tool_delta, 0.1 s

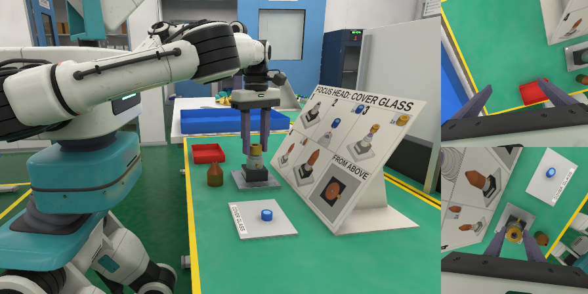R 95 237 758, 1 100 0, -90 0 -44, 47. L 62 153 1076, 0 100 0, 0 0 -100, 128. Base. Camera 1139, 0 29 96, 100 1 0

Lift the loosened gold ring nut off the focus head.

R500500500500500551500
